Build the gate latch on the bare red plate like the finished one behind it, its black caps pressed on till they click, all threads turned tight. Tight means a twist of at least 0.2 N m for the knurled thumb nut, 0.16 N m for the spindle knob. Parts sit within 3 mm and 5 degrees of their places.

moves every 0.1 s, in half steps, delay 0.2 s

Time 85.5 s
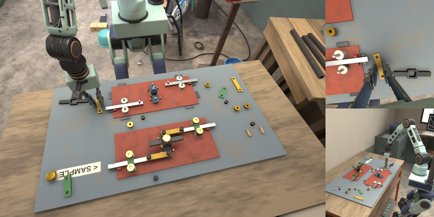C558 R432645343500600500407500464017e443508398

R504476501500496500500
R514450501500488500500
R545432501500466500500
R579432504500440500500
R607444506500420500500
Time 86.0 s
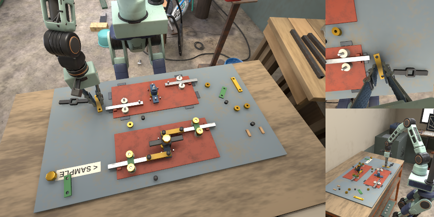C558 R435638343500600499409500458017e445503404

R621464509500410500500
R629482507500402500500
R629496508500402498500
R621510509500408498500
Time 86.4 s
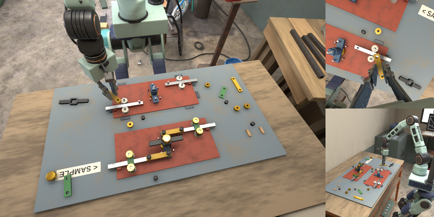C558 R462628345499600499459499409017e452498409

R609520506500416498500
R577526504500442498500
R540528502500470498500
R514518501500490498500
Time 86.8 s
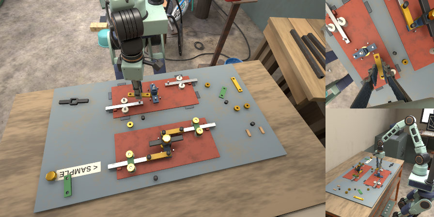C558 R483631346500600499514499401017e457501404

R502506500498498500500
R500500500
R500500500500500500500
hold
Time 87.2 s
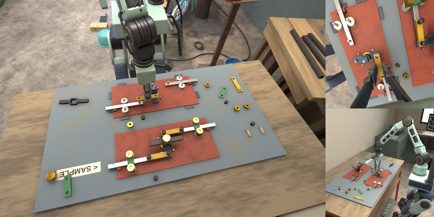C558 R486634346500600499522499403017e457502402

hold
hold
R500504500
R500508498
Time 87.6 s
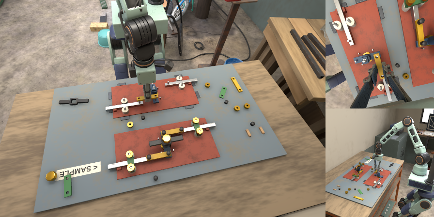C558 R487634346500600499522499403017e457502402

R500516498
R500520500
R500522500
R500520500
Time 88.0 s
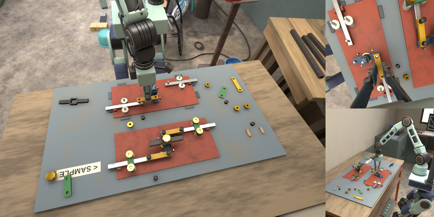C558 R487637346500600499522499402017e458504400

R500512500
hold
hold
R500500500500500500510
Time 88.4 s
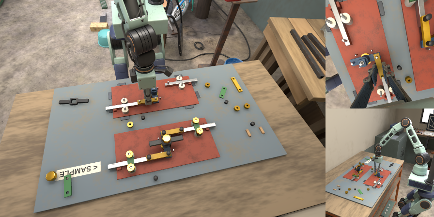C558 R487640346500600499522499402017e458505398

R500500500500500500508
hold
hold
hold
hold
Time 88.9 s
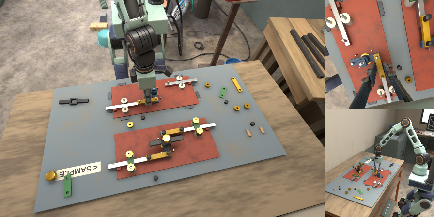C558 R487640346500600499522499402025e458505398

R500478500
R500452500
R504434501500502500500
R516432503500508500500
R552440515500522500500
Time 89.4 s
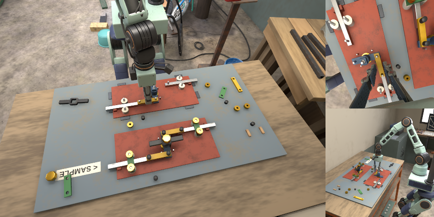C558 R487633346500600499522499402025e457501403

R590450527500538500504
R614468532502546500500
R620482533502550500506e553500501
R622494534500552500500
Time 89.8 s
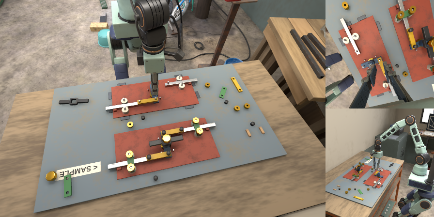C558 R501621350500600498502498400028e466497410

R625500536500552500500
R625504536500552498500
R620508533500552498504
R622510534500554498500
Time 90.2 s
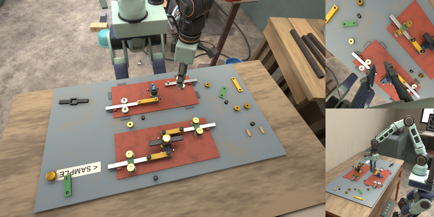C558 R528620358500600499464499407031e479499409

R624512534500552500500
R623516536500552500500
R621520535498552498500
R622524534498552498500
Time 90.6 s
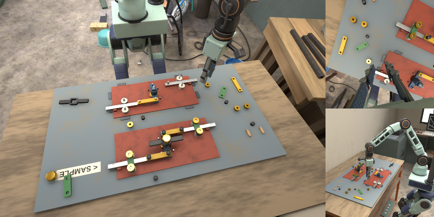C558 R554622365500600500431499427035e496505408

R620526533498550498500
R612532531500548498500
R600536529500544498500
R568538518498530498500
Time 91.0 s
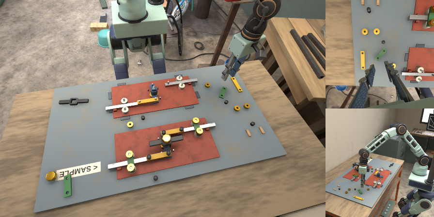C558 R580627373500600500409500458035e515516409

R537534510498516498500
R512518500
R502506498
hold
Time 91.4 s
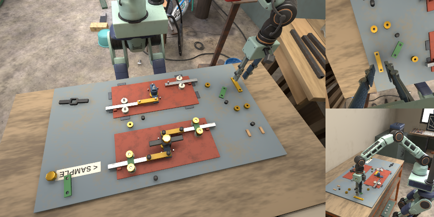C558 R593635377500600500403500477035e523523410

hold
hold
hold
hold
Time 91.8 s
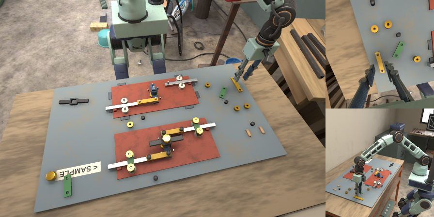C558 R593635376501600500403501476035e523523410

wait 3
R498526502
R498550502500502500500
R500552500
R500534498
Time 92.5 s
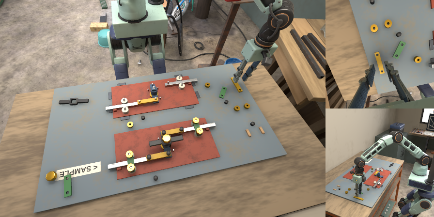C558 R593640377501600500403501477035e524525409

R500516500
R500506500
hold
R500500500500500500472
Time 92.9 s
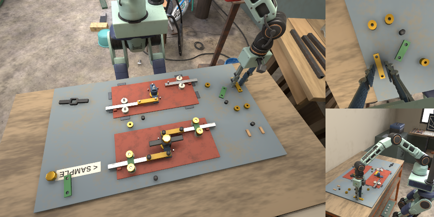C558 R593645377501600500403501477035e526528409

hold
R500500500
hold
hold
hold
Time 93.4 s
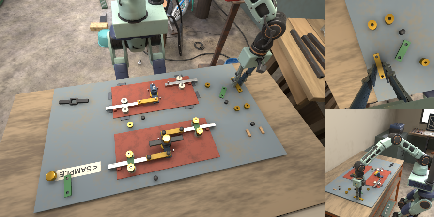C558 R593645377501600500403501477018e526528409

hold
hold
R492482500500496500500
R476462499500488500500
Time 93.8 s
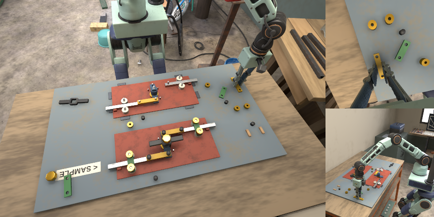C558 R593645377501600500403501477017e526528409

R444450496500472500500e448448493
R411452494500458502500e426436491
R389460491500448500500
R381468492502444500500
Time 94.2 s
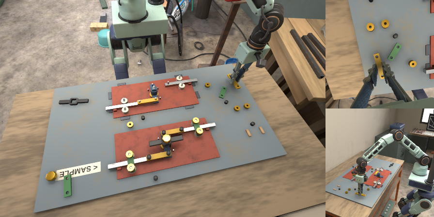C558 R582636376501600499409500459017e515517408

R379476491502444502500
R379480491501442504500
R379484491502440502500
R377488491502440502500
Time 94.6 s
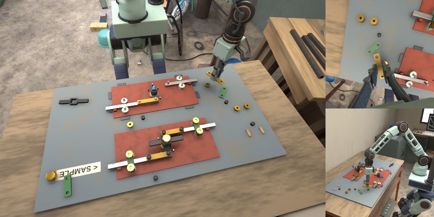C558 R556631374501600499434500425017e496505408

R377490491502440502500
R379494493502442502500
R377498493500442500500
R381502492500442500500
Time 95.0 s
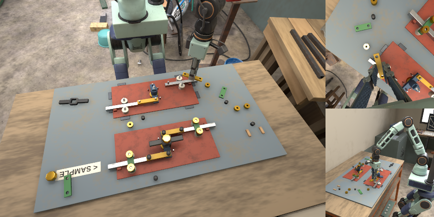C558 R529629372500600499473499404017e479497411

R387508493502444502500
R399516493502450502500
R430522494500464502500
R464524497500482502500
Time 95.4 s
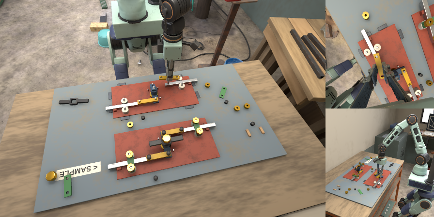C558 R504630370501600499514499401017e465495414

R488518500500492502500
hold
hold
hold
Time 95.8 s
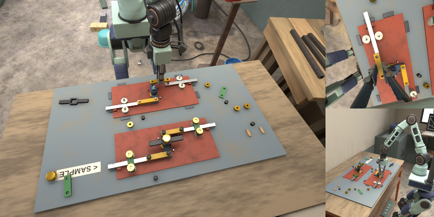C558 R499634370500600499523499403017e463496412

hold
R498502498
R500506498
R500514498
R500522500
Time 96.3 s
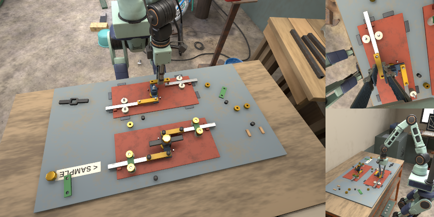C558 R499635369500600499522499403017e464496411

R500524500
R500524500
R500518500
hold
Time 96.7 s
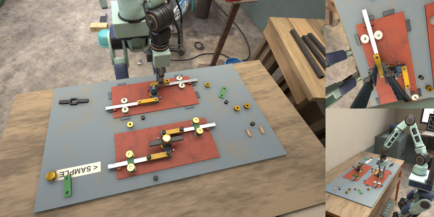C558 R499638369501600499522499403018e464497408

hold
R500508502
R500502502
hold
R499504504
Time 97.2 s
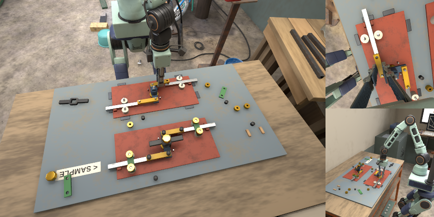C558 R499638369500600499522499403017e464497409

hold
R502506502
R502506500
R500506500
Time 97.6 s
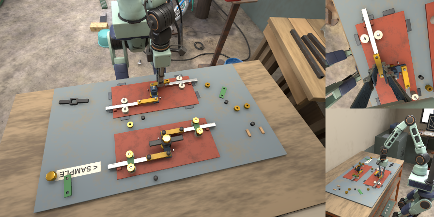C558 R499638369500600499522499403017e464497409

R498508500
R498508502
R498512502
R500516502
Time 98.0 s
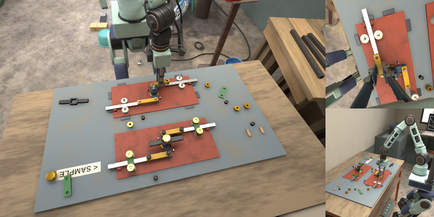C558 R499638369500600499522499403017e464497409

hold
hold
R500502502
R500490500
R502480500
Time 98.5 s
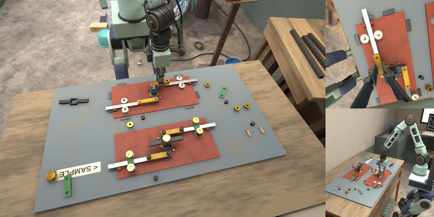C558 R499638369501600499522499403017e464497409

R500474500
hold
R500494500
hold
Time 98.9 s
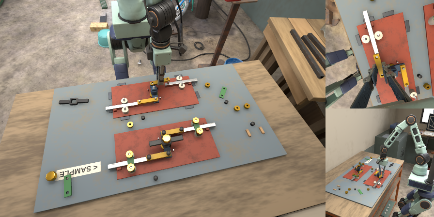C558 R499634370500600499522499403017e464496412

hold
hold
R502500500498502512500
R504500501496502522500
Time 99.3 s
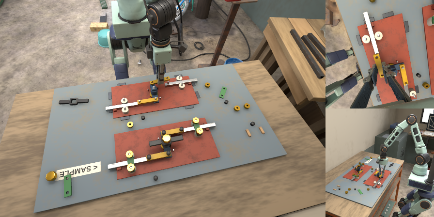C558 R499634369499600499522499402017e463496412

R506500501495502525500
R502500500495502523500
R502500498497500514500
R502500500499500506500
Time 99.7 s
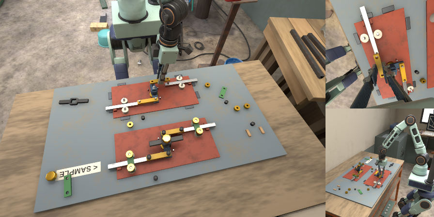C558 R500634370484599496521500402017e473496411

hold
hold
R500500500
hold
hold
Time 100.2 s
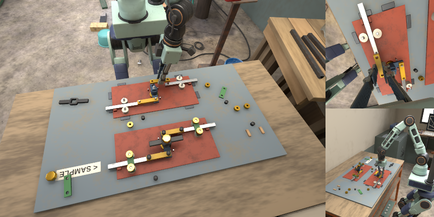C558 R500634370481598495521499402017e474497411

R500504500
R502508502
R502516502
R500522500
R500524500
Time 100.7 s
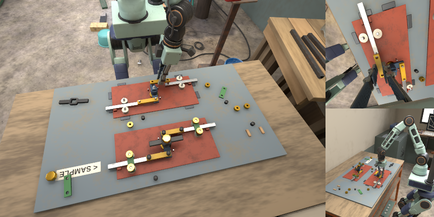C558 R501636370481598496521500402017e475498409

R500524500
R500518500
hold
hold
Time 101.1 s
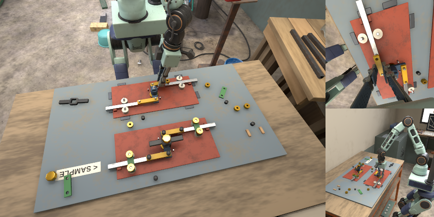C558 R501638370481598495521499402017e476499407

R498508500
R498502500
hold
R496504497
R498504500
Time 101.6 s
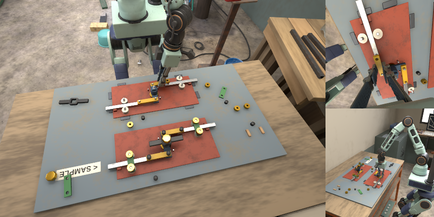C558 R501638370481598495521499402017e476499408

R498506502
R500506502
R502506500
R500506498
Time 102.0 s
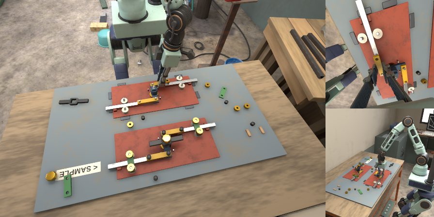C558 R501638370481598495521499402017e475499408

R498508498
R498510498
R500514500
hold
hold
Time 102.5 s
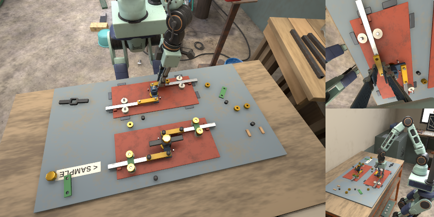C558 R501638370481598495521499402017e475499407

R500502500
R500490500
R500478500
R500474500
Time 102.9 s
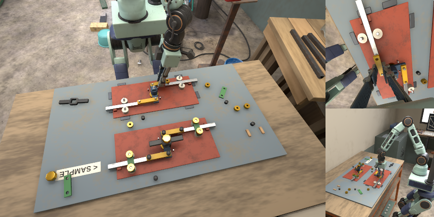C558 R501638370481598496521500402017e475499408

R500482500
hold
hold
hold
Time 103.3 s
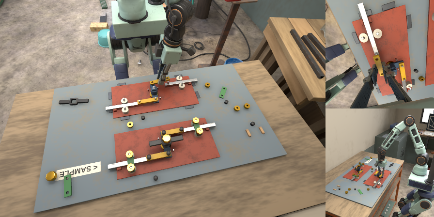C558 R501634370481598495521499402017e474497411

hold
R504502501497500514500
R506502501494500527500
R508502500493500533500e552524476
R504502501494500527500
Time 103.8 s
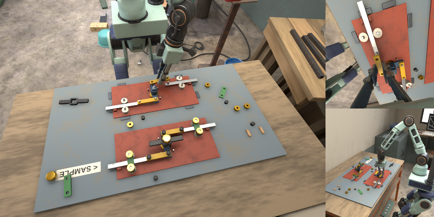C558 R501634370472596494521500402017e479498409

R502502500497500516500
R500500500499500506500
hold
hold
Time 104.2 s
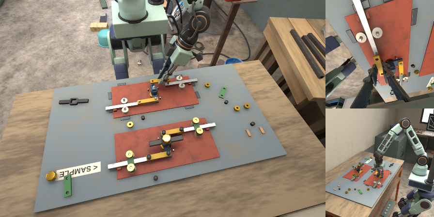C558 R502635370459591491521500402017e485502406

hold
R500504500
R500508500
R500516500
R500522500
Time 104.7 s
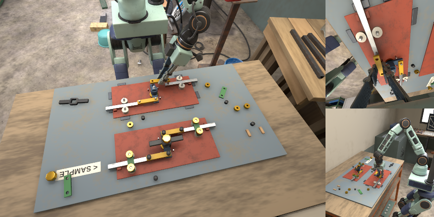C558 R502635370459591491521500402017e486502405

R500524500
R502524500
R502516500
hold
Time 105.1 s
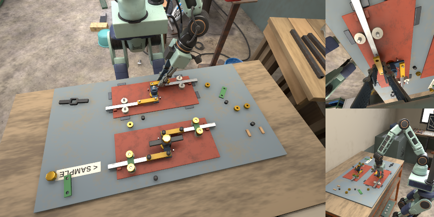C558 R502639370459591491520500402018e487504403

hold
R500506500
R500502502
hold
R500504502
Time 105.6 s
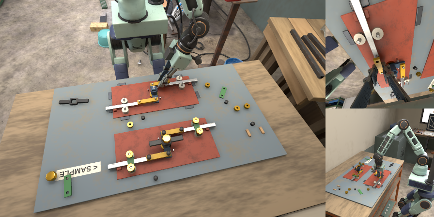C558 R502639370458591491521500402017e487504404

hold
R502506502
R502506500
R502506498
R500506500
R498508500
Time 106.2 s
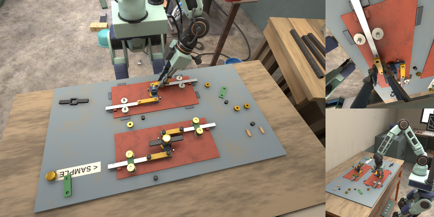C558 R502639370459591491521500402017e487504403

R500510500
R500512500
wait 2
R500496502
R500482502
R500468502
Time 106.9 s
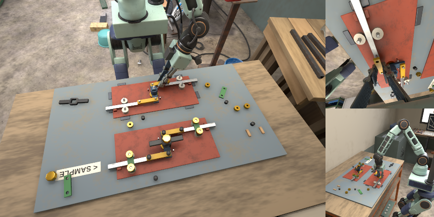C558 R502639370459591491521500402017e487504404

R500464500
R502478498
hold
hold
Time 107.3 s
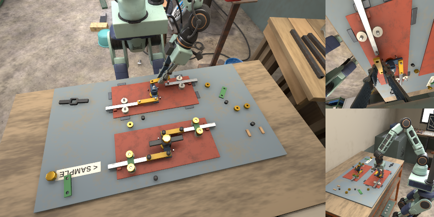C558 R502633370459591491521500402017e485501407

hold
hold
R500508500496498511500
R502514500494496521500
R504510501496496518500
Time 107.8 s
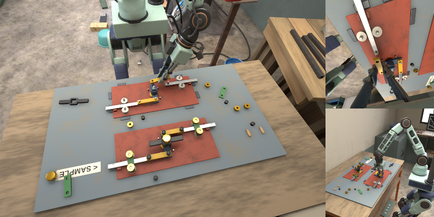C558 R502633370458590491521500402017e487502406

hold
hold
hold
hold
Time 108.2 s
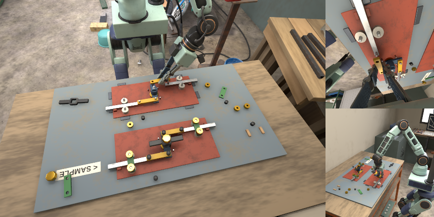C558 R502635370450586488523500403017e491505405

R500504502
R497510504
R498516502
R500522500
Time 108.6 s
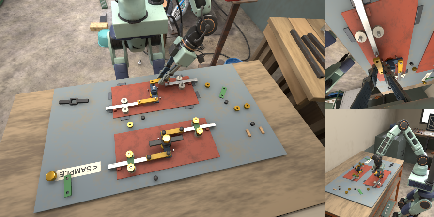C558 R502636371450586488523500403017e491505404

R502524500
R500522500
hold
hold
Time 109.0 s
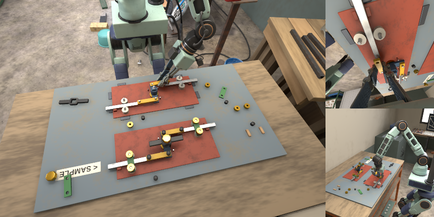C558 R502639370450586488523500403017e493507402

R502506500
R502502500
R504502501
R504504499
R502504498
